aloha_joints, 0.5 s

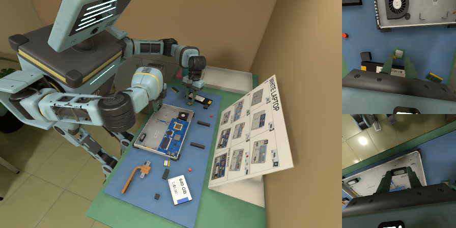R joints 124 -1 -96 98 -85 84 -74, 388 87 64, 0 -1 -100, 14 99 -1, 42. L joints 103 47 -73 97 89 -91 -57, 527 234 47, -3 -17 -98, -96 28 -1, 29. Torso joints 390. Base. Camera 666 -494 646, -24 67 -71, 94 34 1
[1.805, 0.822, -1.268, 1.698, 1.552, -1.597, -1.003, 0.27, 2.168, -0.010, -1.667, 1.703, -1.478, 1.468, -1.298, 0.38, 0.390, 0.000, 0.000, 0.000]

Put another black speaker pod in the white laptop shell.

[1.805, 0.823, -1.267, 1.699, 1.552, -1.596, -1.002, 0.27, 2.127, -0.056, -1.692, 1.668, -1.520, 1.441, -1.432, 0.29, 0.390, 0.000, 0.000, 0.000]
